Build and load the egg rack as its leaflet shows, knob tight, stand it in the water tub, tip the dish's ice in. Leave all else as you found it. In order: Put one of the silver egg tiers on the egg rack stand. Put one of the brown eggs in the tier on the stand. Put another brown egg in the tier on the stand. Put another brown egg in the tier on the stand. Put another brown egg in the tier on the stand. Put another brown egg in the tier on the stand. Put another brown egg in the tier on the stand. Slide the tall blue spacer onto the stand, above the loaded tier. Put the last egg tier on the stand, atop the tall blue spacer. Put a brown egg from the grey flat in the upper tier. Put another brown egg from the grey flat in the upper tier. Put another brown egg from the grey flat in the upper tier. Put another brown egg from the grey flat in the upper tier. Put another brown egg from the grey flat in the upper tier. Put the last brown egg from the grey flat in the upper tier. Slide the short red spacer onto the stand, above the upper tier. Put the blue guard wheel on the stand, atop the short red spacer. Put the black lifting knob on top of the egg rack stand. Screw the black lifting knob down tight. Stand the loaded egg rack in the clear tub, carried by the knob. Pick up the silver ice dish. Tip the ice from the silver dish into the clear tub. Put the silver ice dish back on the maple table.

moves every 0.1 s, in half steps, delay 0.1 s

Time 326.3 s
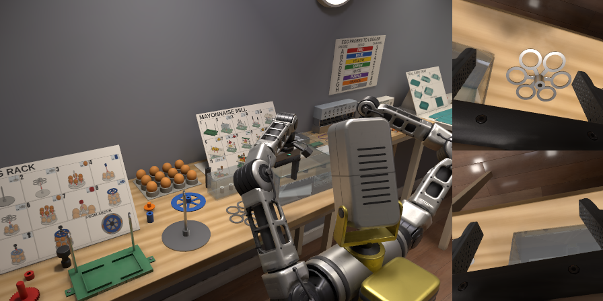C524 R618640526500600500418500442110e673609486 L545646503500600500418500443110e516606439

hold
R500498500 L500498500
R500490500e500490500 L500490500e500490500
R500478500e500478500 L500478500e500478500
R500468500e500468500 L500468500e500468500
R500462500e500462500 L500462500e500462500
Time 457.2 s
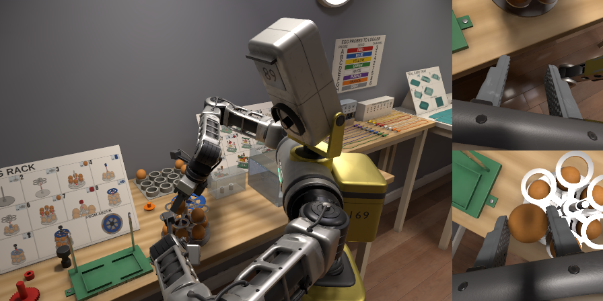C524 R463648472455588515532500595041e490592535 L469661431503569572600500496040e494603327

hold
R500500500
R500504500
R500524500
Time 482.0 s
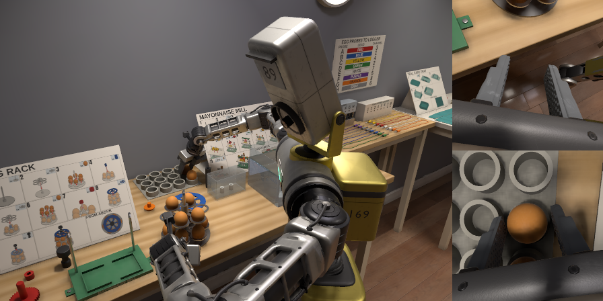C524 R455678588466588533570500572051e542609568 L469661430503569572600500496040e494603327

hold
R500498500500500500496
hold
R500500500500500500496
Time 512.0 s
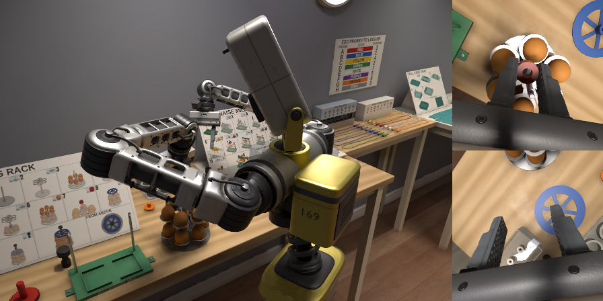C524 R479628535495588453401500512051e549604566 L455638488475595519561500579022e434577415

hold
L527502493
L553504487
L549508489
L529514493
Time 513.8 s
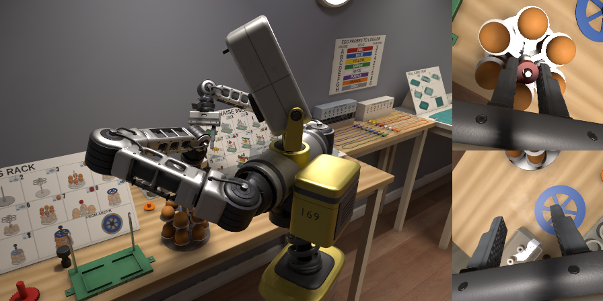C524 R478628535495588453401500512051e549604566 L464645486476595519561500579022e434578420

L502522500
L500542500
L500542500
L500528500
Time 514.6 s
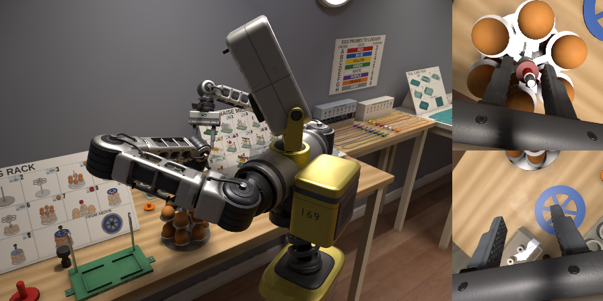C524 R478628535495588453401500512051e549604566 L464654486475595519561500579040e433583422

hold
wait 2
R514474481502512500500
R530446459506524497500 L502494498
R541428448508530497500 L509468493
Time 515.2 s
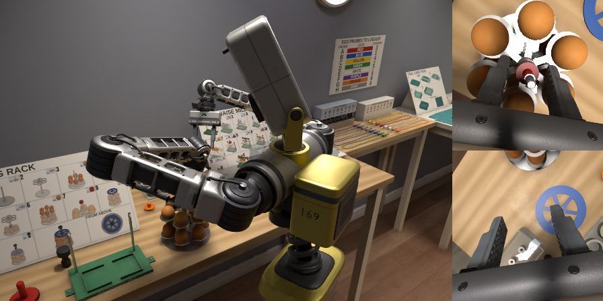C524 R481624532492589455402500518051e552601567 L464654486476595518561500579040e433583422

R543424445508532497500 L517442488
R545422443506532497500 L524436482
R545422443506534495500e514442495 L530446481500502500500e511462491
R545424443508534495500e511436491 L520462500500504500500
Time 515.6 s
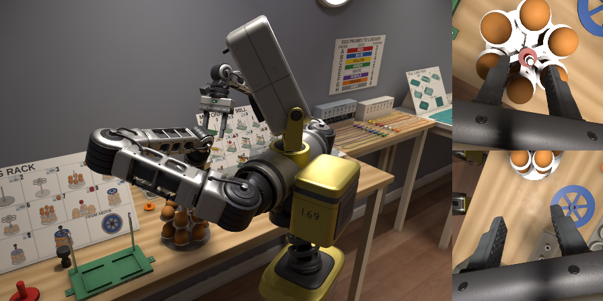C524 R490607520484592463409500541051e556590567 L469642483475595519561500579040e435575419

R543426444508532495500 L507476527500506500500
R536438454506526497500 L492486559500510500500
R527452465504520498500 L482492584500516500508
R516474480502512498500 L479510595500518500500
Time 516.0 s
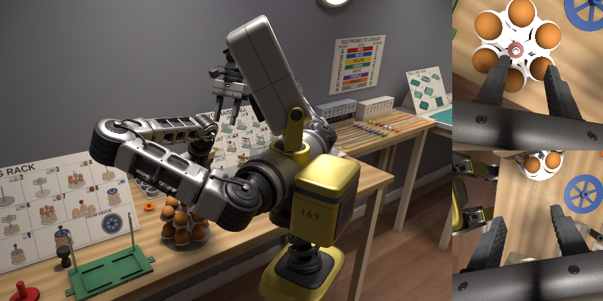C524 R499592509479594473420499560051e556578563 L469637491477595520566500575044e437575426

L481528594500518500500
L487550588500520500500
L492568581502520500500
L495576575502518500500
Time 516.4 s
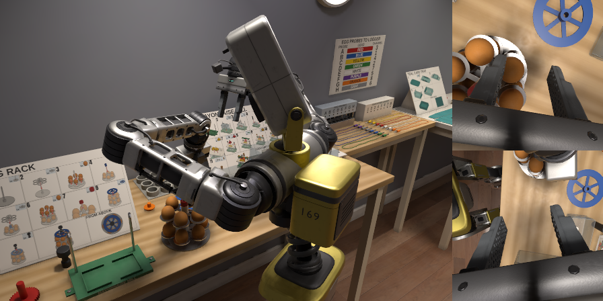C524 R500590507478594474423500563051e556577563 L466645511480595523576500565048e439583439

L497578573502518500500e519544554
L497580573502518500500e523548554
L497578569502518502500
L496566557502514502500
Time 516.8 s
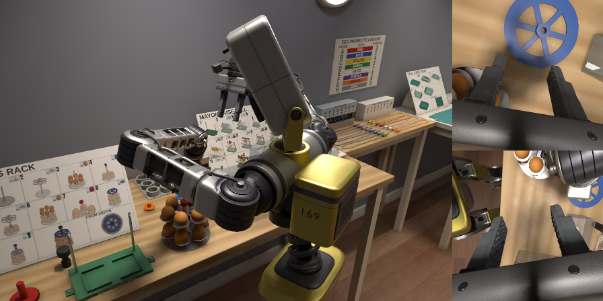C524 R500590507478594474422500563051e556577563 L465662527484595525584500554048e444594451

L496548543502512500500
L498528524
hold
hold
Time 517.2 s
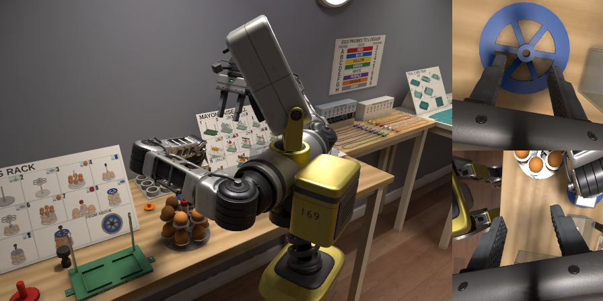C524 R500590507478594474422500563051e556577563 L465671534485595527588500548048e447599455

hold
L494522505
L491542509
L493548511
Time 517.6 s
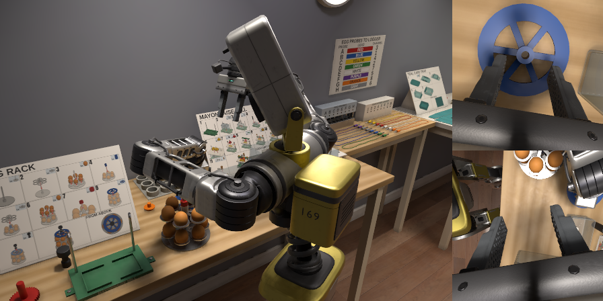C524 R500590507478594474422500563051e556577563 L464674535485595527588500548048e447602456

L493542509
L495532507
L496522504
L498512504
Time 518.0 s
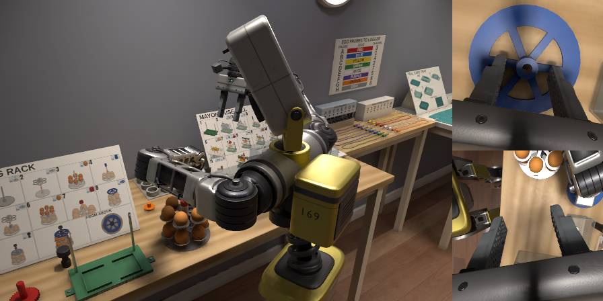C524 R500590507478594474422500563051e556577563 L462682537485595527588500548048e449607457

hold
hold
L500500498500500500460
L500500500500500500460
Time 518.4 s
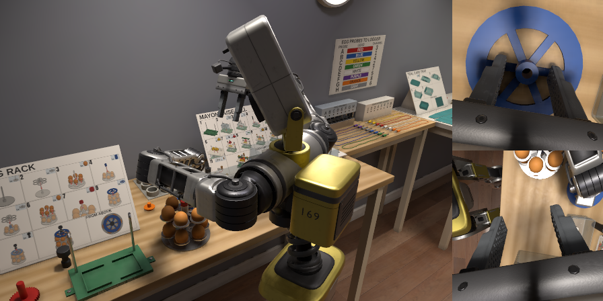C524 R500590507478594474422500563051e556577563 L462683537485595527588500548048e449607457

L498500500500500500460
L500500500
hold
hold
hold
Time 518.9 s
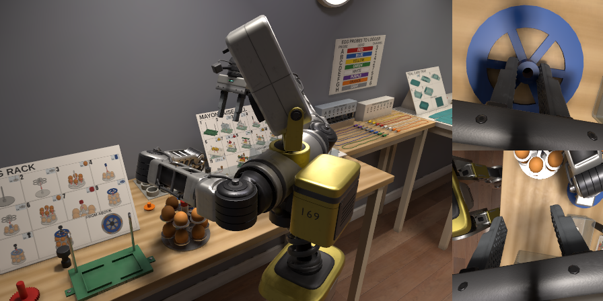C524 R500590507478594474422500563051e556577563 L462683537485595527588500548023e449607457

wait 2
L500460498
L501420492
L505404473500502500500
L510406455498506500500
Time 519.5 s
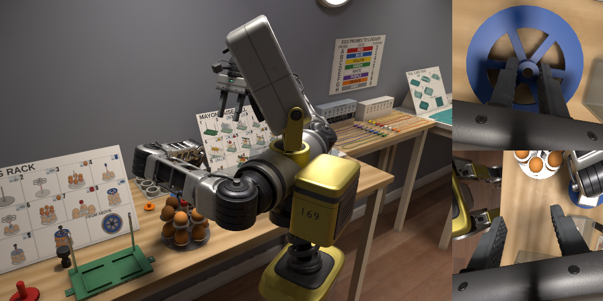C524 R500590507478594474422500563051e556577563 L463669534485595528588500548023e446599454

L511406445498506500500
L512406439500506500500
L514410434500508498500e478440444
L515414430498508498500
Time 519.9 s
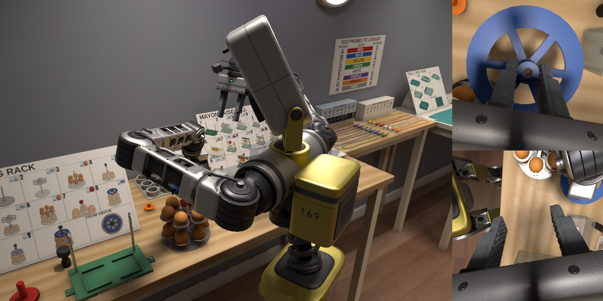C524 R500590507478594474422500563051e556578563 L465649521487595529590500543023e440586442

L516428420498506500500
L519444408500506500500
L520466398500508498500
L520486396498508498500
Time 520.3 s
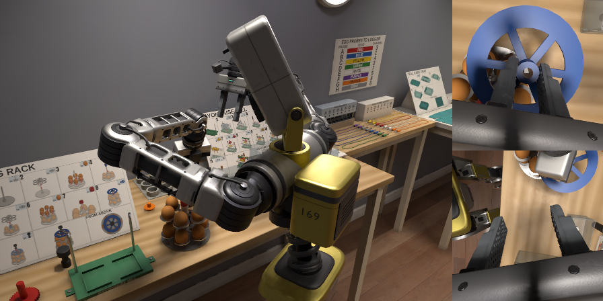C524 R500590507478594474422500563051e556578563 L469636502488595530593500538023e436578426

L519500408498506498500
L517506428498504500500
L510506461
L503502488
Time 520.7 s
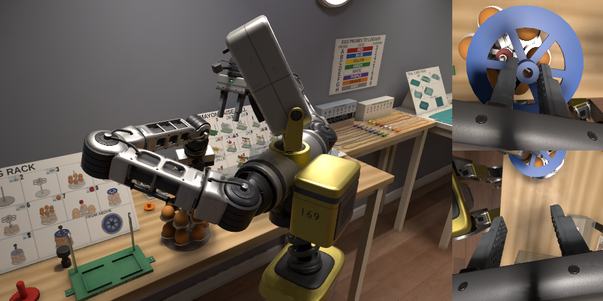C524 R500590507478594474422500563051e556578563 L473637487489595530594500535023e433578415

hold
hold
L476504498
L453506497
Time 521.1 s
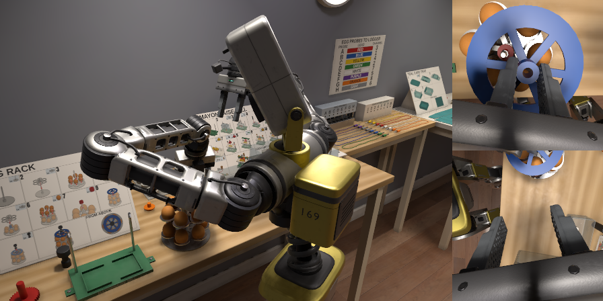C524 R500590507478594474422500563051e556578563 L471637486489595529594500535023e433579413

L457510496
L478516498
L492522501
L498526500
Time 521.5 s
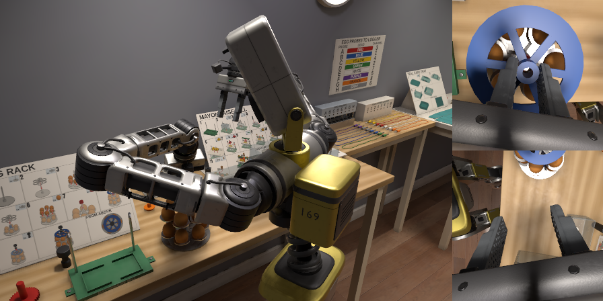C524 R500590507478594474422500563051e556577563 L465640486489595529594500535023e431582410

L500518500
Le502494502
hold
hold
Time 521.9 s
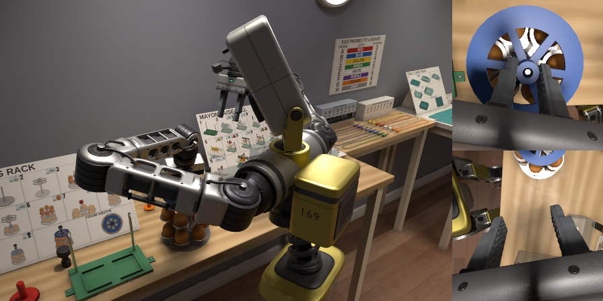C524 R500590507478594474422500563051e556577563 L465643486489595529594500535023e431582410

L502504498
L504506498
L502510498
L502510500
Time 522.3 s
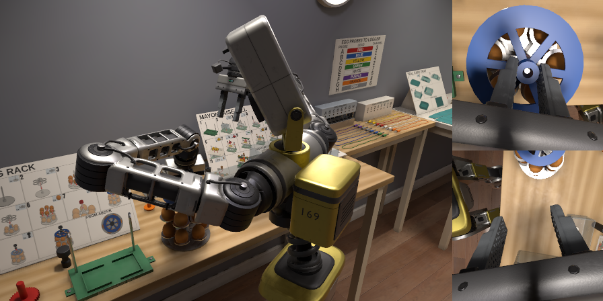C524 R500590507478594474422500563051e556577563 L465643486489595529594500535023e431583410

hold
hold
L500506500
L498506500
L498504502
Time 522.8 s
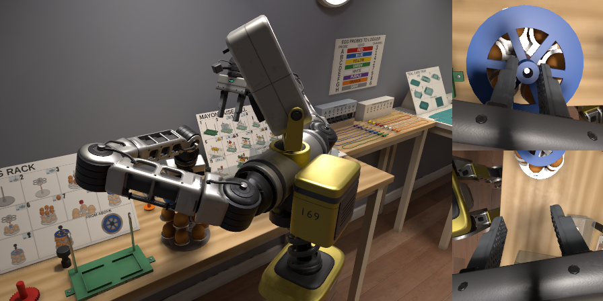C524 R500590507478594474422500563051e556578563 L465643486489595530594500535023e431583410

hold
L498506502
L498508500
hold
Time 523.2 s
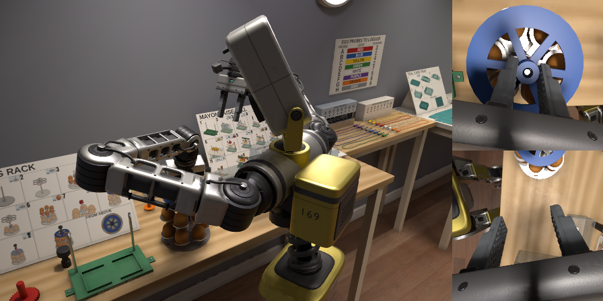C524 R500590507478594474422500563051e556578563 L465644486490595529594500535023e431584410

hold
hold
L500510500
L500520500
